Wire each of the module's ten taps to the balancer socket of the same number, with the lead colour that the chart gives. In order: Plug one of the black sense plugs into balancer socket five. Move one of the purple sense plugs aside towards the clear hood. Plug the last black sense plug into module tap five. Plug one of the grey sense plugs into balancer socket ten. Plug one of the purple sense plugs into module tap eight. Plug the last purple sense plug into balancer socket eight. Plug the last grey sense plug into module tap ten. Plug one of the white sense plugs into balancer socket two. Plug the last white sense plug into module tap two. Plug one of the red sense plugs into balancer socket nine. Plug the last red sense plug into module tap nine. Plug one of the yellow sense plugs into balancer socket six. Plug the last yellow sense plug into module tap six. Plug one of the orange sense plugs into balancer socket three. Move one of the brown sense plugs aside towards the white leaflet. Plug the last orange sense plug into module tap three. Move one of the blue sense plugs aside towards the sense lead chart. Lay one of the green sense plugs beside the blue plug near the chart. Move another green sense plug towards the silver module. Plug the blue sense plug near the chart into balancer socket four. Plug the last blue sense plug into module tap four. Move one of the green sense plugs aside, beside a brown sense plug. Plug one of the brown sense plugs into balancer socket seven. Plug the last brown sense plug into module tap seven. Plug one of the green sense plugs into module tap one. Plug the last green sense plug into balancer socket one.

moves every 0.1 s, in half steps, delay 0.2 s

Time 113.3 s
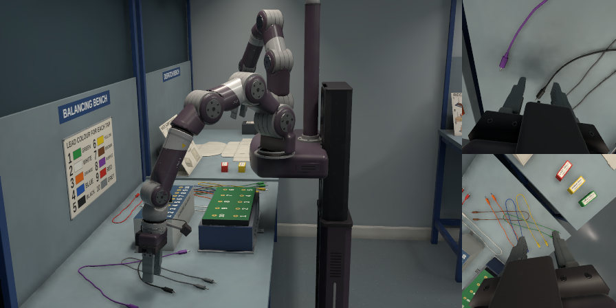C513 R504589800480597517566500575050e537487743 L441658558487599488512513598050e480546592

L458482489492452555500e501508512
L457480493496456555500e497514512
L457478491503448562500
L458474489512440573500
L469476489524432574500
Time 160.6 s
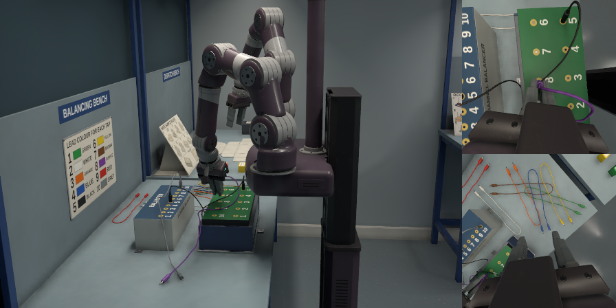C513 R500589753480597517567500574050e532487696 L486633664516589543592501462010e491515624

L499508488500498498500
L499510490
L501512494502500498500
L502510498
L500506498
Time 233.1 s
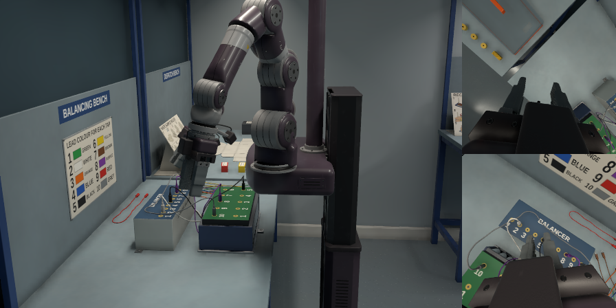C513 R447605663440578483443473577019e511497676 L473587528477597488453500588050e519486577

R447506627563452523500
R448504623567448520507
R450504619569446520500
R450504617571444518506
R451512613572444515500
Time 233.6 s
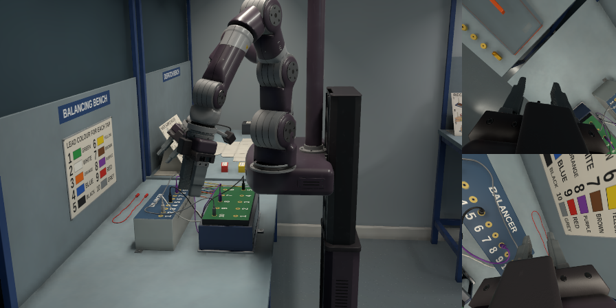C513 R432607695430571495429432521031e503503689 L473587528477597488453500588050e519486577

R452522606574444515508
R457542596574442515500
R462562583572440513505
R468582566572440512500
R474598553570442512500
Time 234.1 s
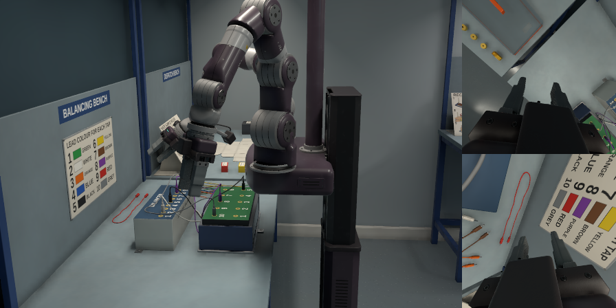C513 R421612719423564499446433449045e496516704 L473587528477597488453500588050e519486577

R479610545568444512500
R483616542564448512500
R486616538556456511500
R492608533546466511500e488620534 Le500502500
R497584523529478507500
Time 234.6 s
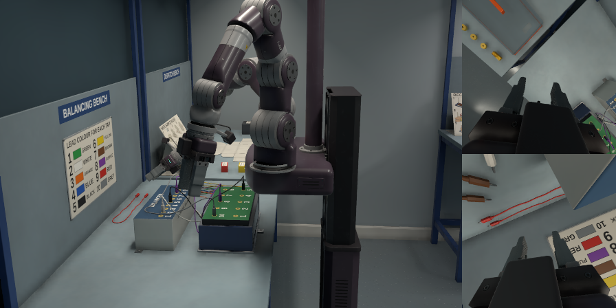C513 R413638733418557494491477403050e488544717 L472587528477597488453500588050e519486577

R501556512515490504500
R502524504
hold
hold
hold
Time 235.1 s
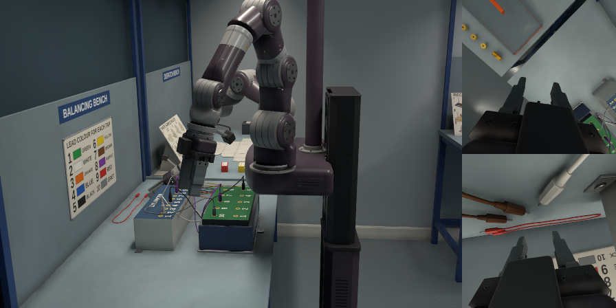C513 R411657738416554492509499400050e486565723 L472587528477597488453500588050e519486577

hold
hold
R502500498
hold
R502498498
hold
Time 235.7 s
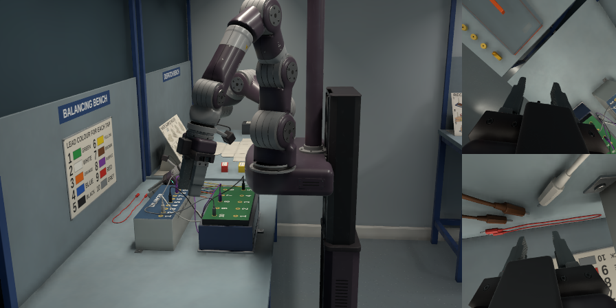C513 R411657738416554492509500400050e486565722 L472587528477597488453500588050e519486577

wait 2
R514498496
R531496490500496500500
R560490483502488500500
R582482476502480500500
R589480473500478500500
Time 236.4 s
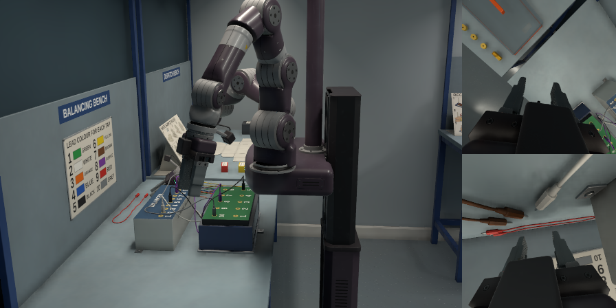C513 R415657736417555491511500401050e487564722 L472587528477597488453500588050e519486577

R580484476498480500500
R550502484498486500500
R521520493
R504518498
R500506500
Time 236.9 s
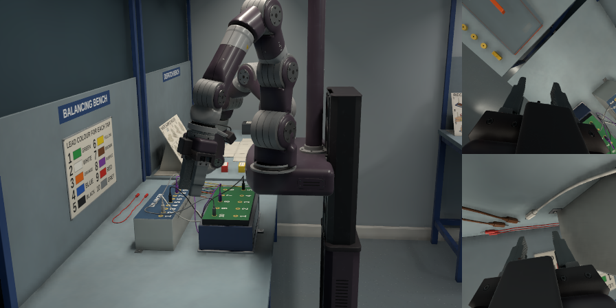C513 R433655731419555479525500403050e496558727 L473587528477597488453500588050e519486577

hold
hold
hold
hold
R500504500500504498479
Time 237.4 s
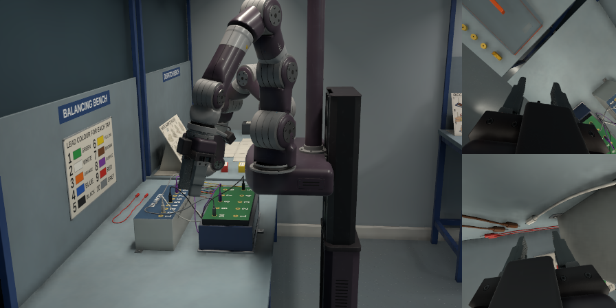C513 R433657731419555479526500403050e496560728 L473587528477597488453500588050e519486577

R500510502502508496500
R500516502503516492500
R500520504503522488500
R500526502502524486500
R500528504503522488500
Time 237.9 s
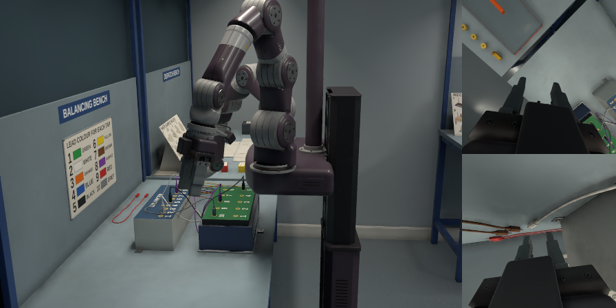C513 R432659732420557484520500402029e495560726 L473587528477597488453500588050e519486577

R502524502501514492500
R502516502
R502510500
R502506500
R502504500502500500471
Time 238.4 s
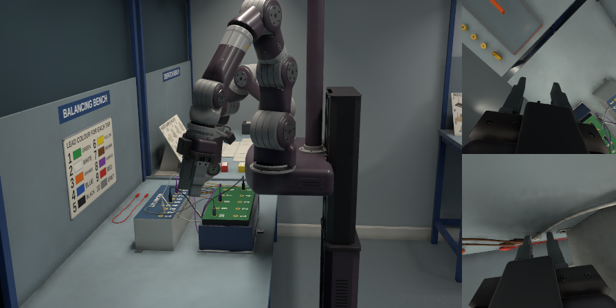C513 R432666733423564496505500400029e493562722 L472587528477597488453500588050e519486577

hold
hold
hold
hold
hold
R500500502
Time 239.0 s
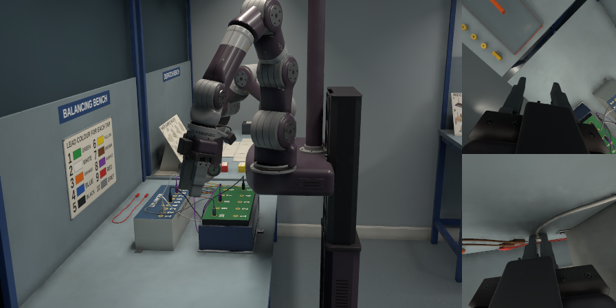C513 R433666732423564496505501400010e493563722 L473587528477597488453500588050e519486577

R500490502
R500462500
R500428498
R500390498
R500366498
R500354500
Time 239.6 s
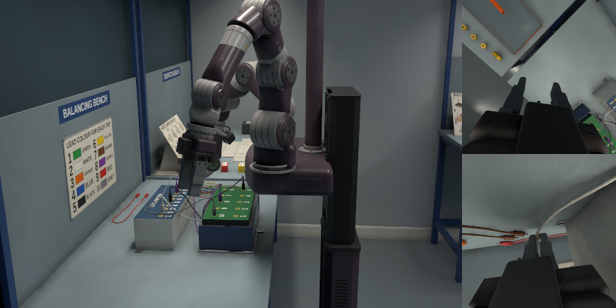C513 R432659733424564497505501400010e494556721 L472587529477597488453500588050e519486577

R500354500
R500364500498498500500
R498378500
R498408500
R500442500
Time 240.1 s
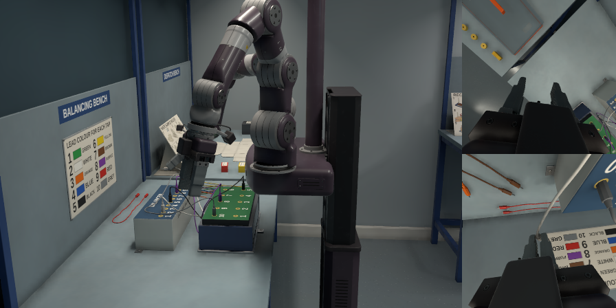C513 R433623733424564497505501400010e501525714 L473587528477597488453500588050e519486577

R500472500
hold
hold
hold
B499500500
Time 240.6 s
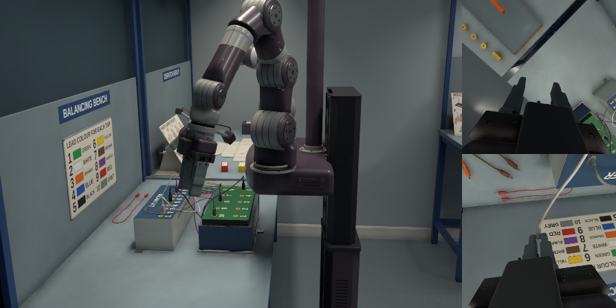C513 R433610733424564496505500400010e505515711 L473587528477597488453500588050e519486577

B491500500
B477499500
B462499500
B450498500
Le495498495 B444498500
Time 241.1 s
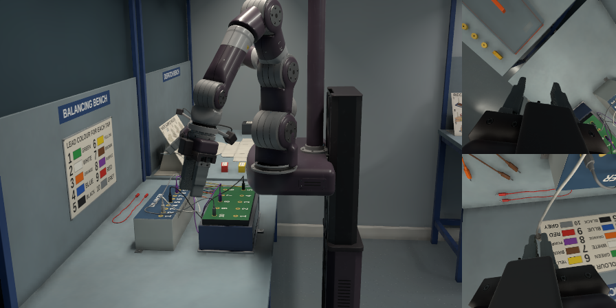C513 R435611732424565496505500400010e510515710 L475588528478597488453500588050e523486576

B445498500
B453499500
B465499500
B482499500
hold
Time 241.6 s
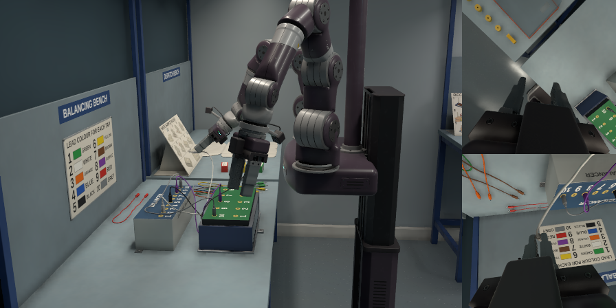C513 R464609730423564496505500400010e535515708 L505587525477596488453500588050e549486574

hold
hold
hold
hold
hold
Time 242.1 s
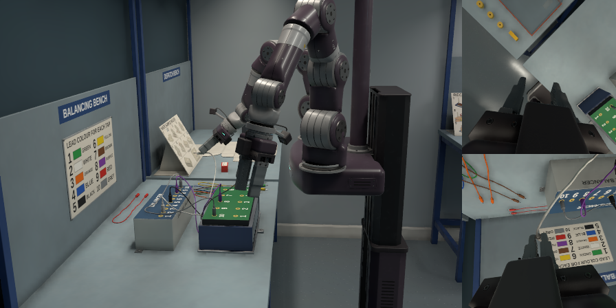C513 R466610730424565496505500400010e540515708 L506588525477597488453500588050e553486574

hold
hold
R501490488494504499500
R503478471486508500500
R507466443469516498500
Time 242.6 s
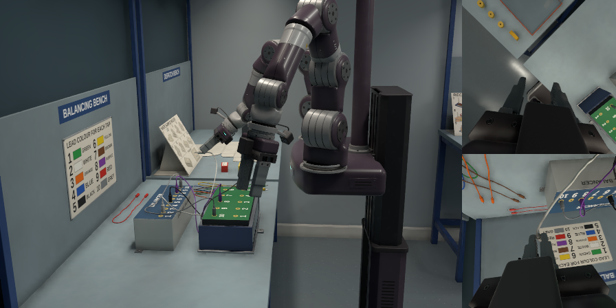C513 R467610730423564496505500400010e540515708 L507587525477597488453500588050e553486574

R510462416455524495500
R512470396441534491500
R515482387430540486500
R519494389425544483500
R521502393423546481500
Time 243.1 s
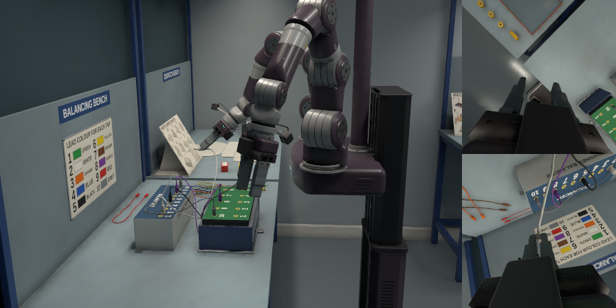C513 R469603713425565490487470406010e543506699 L507587525477597488453500588050e553486574

R526506398423550477500
R532510399424550475500
R537514405426552471500
R541516408428554468500
R546520412429554464500
